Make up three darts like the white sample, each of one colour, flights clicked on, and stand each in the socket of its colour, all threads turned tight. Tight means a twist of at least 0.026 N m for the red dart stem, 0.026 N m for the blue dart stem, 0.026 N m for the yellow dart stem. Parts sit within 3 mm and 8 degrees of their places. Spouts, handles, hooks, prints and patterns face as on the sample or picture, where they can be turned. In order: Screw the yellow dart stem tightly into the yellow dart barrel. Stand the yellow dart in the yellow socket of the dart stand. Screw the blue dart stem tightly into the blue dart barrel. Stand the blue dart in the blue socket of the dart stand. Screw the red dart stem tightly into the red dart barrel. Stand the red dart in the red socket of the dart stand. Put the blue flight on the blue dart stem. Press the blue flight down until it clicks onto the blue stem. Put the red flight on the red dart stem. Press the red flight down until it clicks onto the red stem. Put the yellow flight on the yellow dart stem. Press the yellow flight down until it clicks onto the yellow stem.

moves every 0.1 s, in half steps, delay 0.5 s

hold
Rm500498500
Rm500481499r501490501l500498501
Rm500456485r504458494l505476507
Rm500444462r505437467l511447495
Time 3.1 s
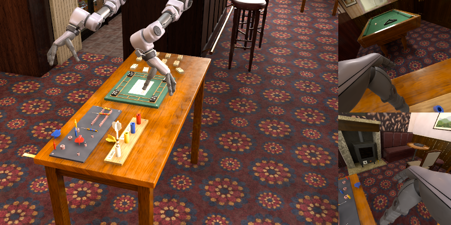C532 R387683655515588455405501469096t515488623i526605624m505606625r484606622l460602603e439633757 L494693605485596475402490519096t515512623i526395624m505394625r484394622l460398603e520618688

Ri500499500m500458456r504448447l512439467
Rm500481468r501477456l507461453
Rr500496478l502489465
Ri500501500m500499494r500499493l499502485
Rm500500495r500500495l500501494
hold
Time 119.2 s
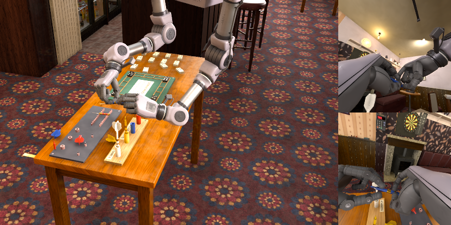C532 R450689568522588457433482429000t515538608i521554610m505545563r488543556l472540551e501654673 L460685565408521533536579549007t515463624i521442625m505442625r489460566l473462560e556654609

L499502498456516520500t501489496i500502498m500506497r500500497l500500497
L498502497434522527500t501487496i500504498m500507497
L499504496417528533500t501490497m500506498r500500497
L501504497412530537500t500490497m500507497r500500497l500500498
L499502496410530538500l500500498
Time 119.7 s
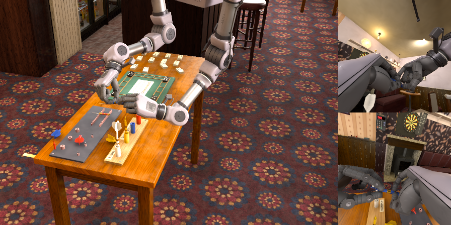C532 R450689568522588457433482428000t515538608i521554610m505545563r488543556l472540551e501654673 L460685566408522532536580548002t515462625i521447625m505444626r489460566l473462560e556654609

L499502496408532539500r500500497l500500498
L499500496407532537500r500499497l500500498
L498500497407532537500
L499500498409530536500r500499498l500499498
L498500497409530536500
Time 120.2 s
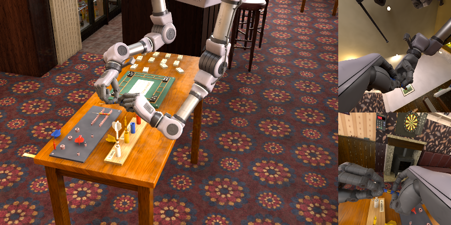C532 R450689568522588457432482429000t515537609i521554610m505545563r488543556l472540551e501654673 L460685565409520537515598486000t516459624i521447624m505445626r489460562l473462556e547654587

L498500497407530537500r500499498l500499498
L498498497407530537500
L499498498409530536500
L500498500410530535500r500499499l500499499
L498496501412528534500
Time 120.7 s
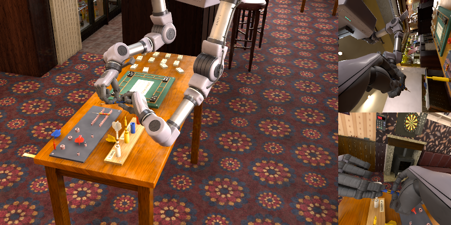C532 R450689568522588457433482429000t515537609i521554610m505545563r488543556l472540551e501654673 L460686565413523544473552419000t516459624i521448624m505446626r488459558l473462553e541650571

L498496501410528535500
L498496501410528538500
L498496501407530537500
L499496503409528536500
L499496503409528536500
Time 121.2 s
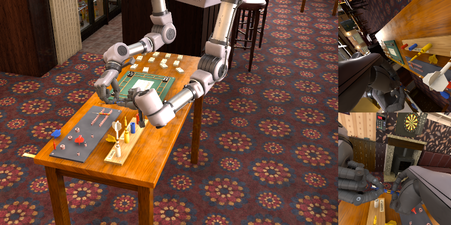C532 R450689568522588457433482428000t515537609i521554610m505545563r488543556l472540551e501654673 L460686564416532543447463424000t516459624i521447624m505446626r488458556l473461551e546652575

L501498504410528535500
L501498504409528536500
L502498506412526537500
L502500506425522532500
L502500503440518525500
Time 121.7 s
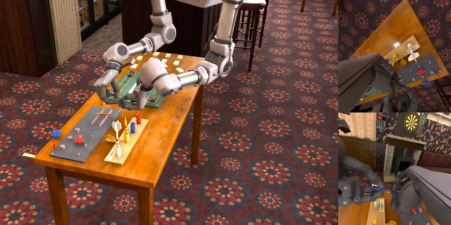C532 R449689568522588457433482428000t515537609i521554610m505545563r488543556l472540551e501654673 L459685564414536537460409496000t516459624i521447624m505446625r488457555l472460551e554655594

L500502500467508515500
hold
L500502500499500503500t499492497i500502499m500506497l500499500
Lt499493498i500501500
hold
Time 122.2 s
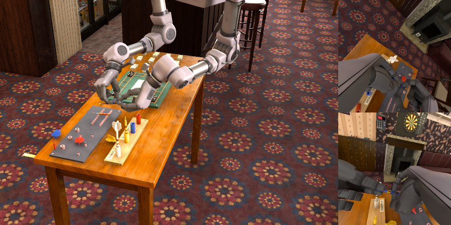C532 R450689568522588457433482428000t515537609i521554610m505545563r488543556l472540551e501654673 L459684565411535530496430571000t516459624i521447624m505446625r488457555l472460551e565652619

Lt499495498m500504498
L502500499t500498499i500501499m500501499
L503500498t500500499i500500499m500499500
L504498499t500501500i500499500
L506498498i500499500
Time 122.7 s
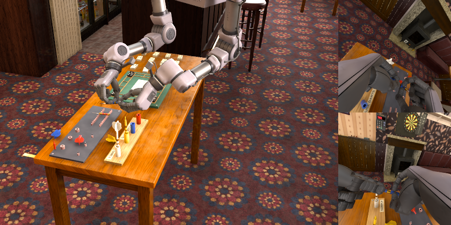C532 R450689568522588457433482428000t515537609i521554610m505545563r488543556l472540551e501654673 L459684565410534529504442581000t515459624i521447625m505446626r488457555l472460551e568651622

L508498497t500501500i500499500m500499500
L507498496t500503500i500497500m500497500
L505498497t500506500i501492500m500493499r500501503l500501502
L503498498503498498500t500507500i501491500r500501505l500501504
L502498499522492490500i501494501r500501505l500501504
